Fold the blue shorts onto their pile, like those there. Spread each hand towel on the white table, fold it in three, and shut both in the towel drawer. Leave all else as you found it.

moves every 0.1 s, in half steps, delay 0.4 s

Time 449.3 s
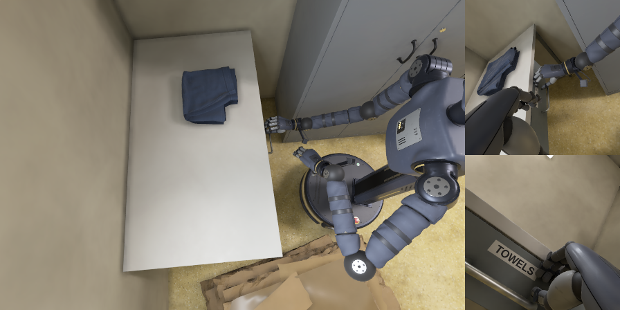C571 R541822395412547489453412494015t515532624i521562625m504562625r487563622l472565609e663785404 L580781337495600502541504409096t515512623i521394624m504394625r488393622l472396602e600732234

R501496498t500491501i500517501m499516502r500509500l500508500
R515494500t500483500i500529499m500523500r500515500l501516500
R527490502t500476500i500538496m500537497r500521500l500523500
R533488502t500469500i500542493m501543495r500525500l500523498
R535490503t500463498i500542489m501541493r500525501l500521494
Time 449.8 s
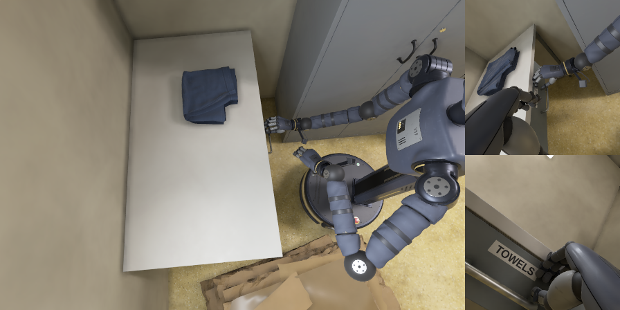C571 R540822394412547489454412494015t515532624i521562625m504562625r487563622l472565609e662785404 L580781337495600502541504409096t515512623i521394624m504394625r488393622l472396602e600732234

R533494502t500471496i500519495m501520497r500520500l500514494
R535494503t500487498i500496503m500499503l500510495
R537492504t500498500i500486507m500489505r500507499
R535490503
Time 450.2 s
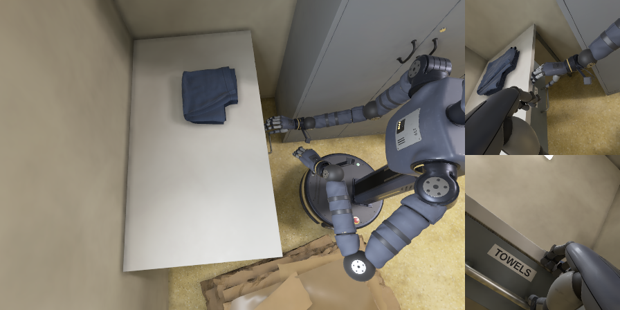C571 R545820395412547488454412494071t515512625i521599624m504597624r487584622l472589609e669785405 L580781337495600502541504409096t515512623i521394624m504394625r488393622l472396602e600732234

R534490501i500494502m500495501
R535490503501500498500i500498501
R535490503
R535490503
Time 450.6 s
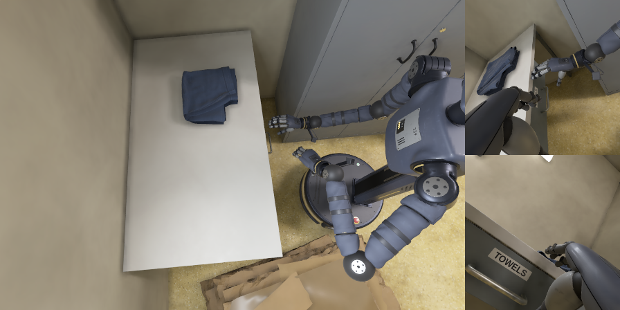C571 R553819395413547488453412494096t515485622i521612622m504611624r487605622l472604602e678786406 L580781337495600502541504409096t515512623i521394624m504394625r488393622l472396602e600732234

R534490501
R533488502500500500500
R533488502
R535490503501500498500
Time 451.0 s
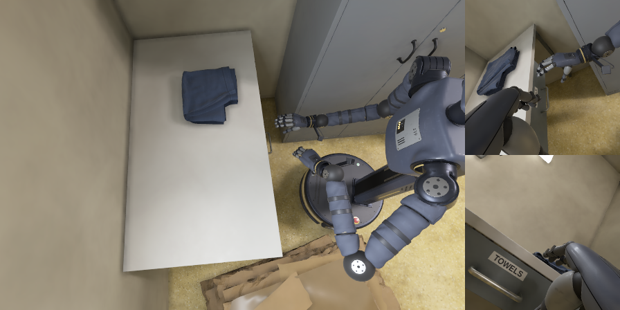C571 R560817396413548489452412494096t515487623i521607624m504607625r487607622l472605602e686785407 L580781337495600502541504409096t515512623i521394624m504394625r488393622l472396602e600732234

R534488501
R534488501
R534488501
R534488501499500497500
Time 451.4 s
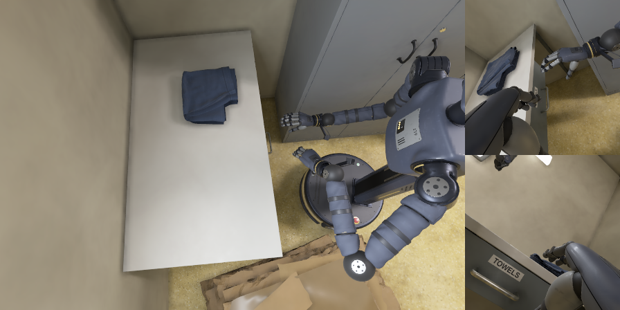C571 R568814396413548489452412494096t515487623i521606624m504607625r487607622l472605602e694784408 L580781337495600502541504409096t515512623i521394624m504394625r488393622l472396602e600732234

R533488502
R533486502
R532488502
R520492499
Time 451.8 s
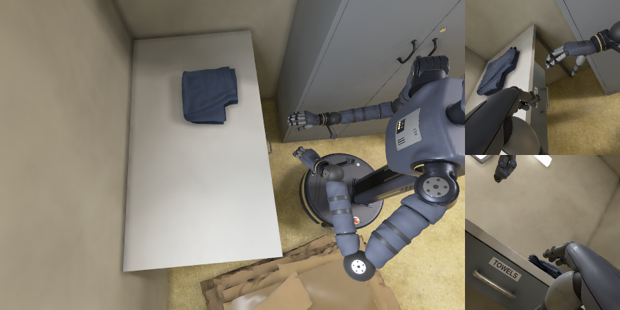C571 R575812397414549489451413494096t515487623i521606624m504607625r487607622l472605602e702782408 L580781337495600502541504409096t515512623i521394624m504394625r488393622l472396602e600732234

hold
hold
hold
hold
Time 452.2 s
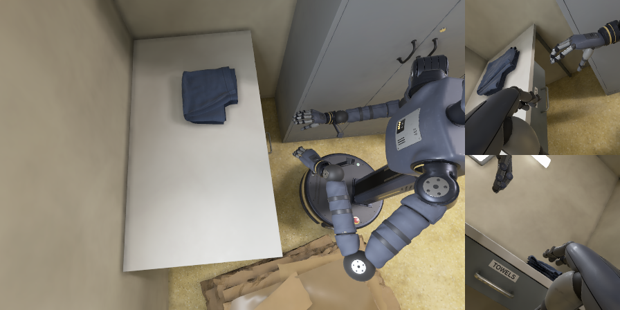C571 R583809397414550489450413494096t515487623i521606624m504607625r487607622l472605602e709779409 L580781337495600502541504409096t515512623i521394624m504394625r488393622l472396602e600732234

hold
hold
hold
hold
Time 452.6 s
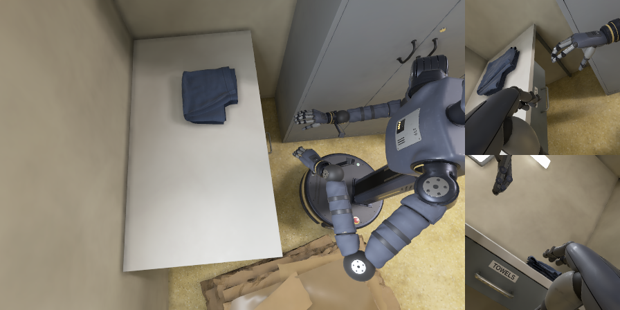C571 R583809397414550489450413494096t515487623i521606624m504607625r487607622l472605602e710778409 L580781337495600502541504409096t515512623i521394624m504394625r488393622l472396602e600732234

hold
hold
hold
hold
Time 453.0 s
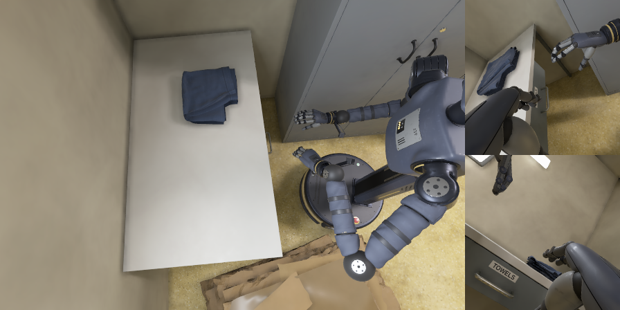C571 R583809397414550489450413494096t515487623i521606624m504607625r487607622l472605602e710778409 L580781337495600502541504409096t515512623i521394624m504394625r488393622l472396602e600732234

hold
hold
hold
hold
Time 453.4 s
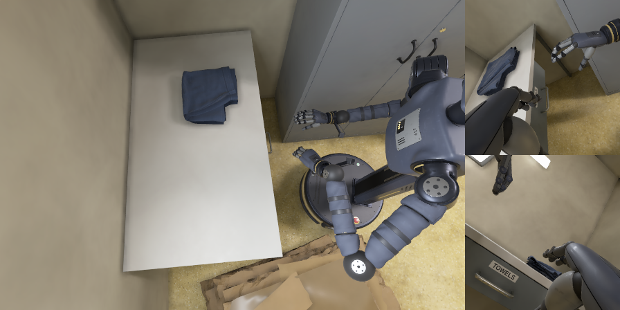C571 R583809397414550489450413494096t515487623i521606624m504607625r487607622l472605602e710778409 L580781337495600502541504409096t515512623i521394624m504394625r488393622l472396602e600732234

done
